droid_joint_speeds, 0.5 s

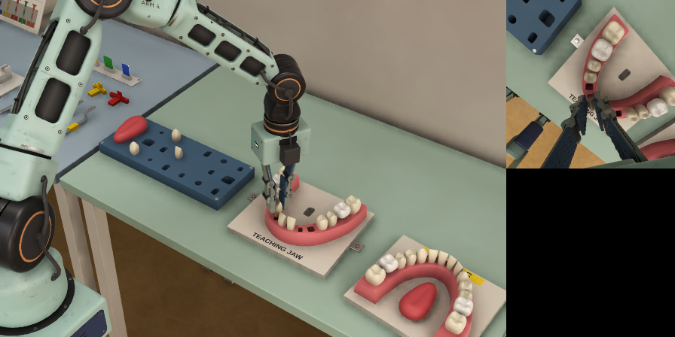R joints -15 45 -43 99 38 52 77, 523 -135 89, 0 0 -100, 86 -51 0, 14. Torso joints 404. Base. Camera -326 -671 1002, 63 44 -64, 58 -81 1

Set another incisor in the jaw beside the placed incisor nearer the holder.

[0.03, 0.06, 0.05, 0.01, 0.04, -0.07, -0.02, 1.00, 0.000, 0.000, 0.000, 0.000]
